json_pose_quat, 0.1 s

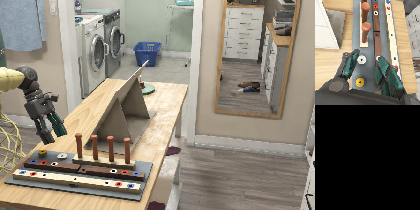R 536 -464 109, 41 -22 -89, -46 -89 0, 54. Camera 891 -1576 715, 2 92 -40, 100 -1 1
{"arm": {"position": [0.536, -0.464, 0.109], "rotation": [0.057, 0.943, -0.232, 0.233], "gripper": 0.054}}

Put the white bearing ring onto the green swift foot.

{"arm": {"position": [0.539, -0.460, 0.100], "rotation": [0.057, 0.942, -0.233, 0.233]}}
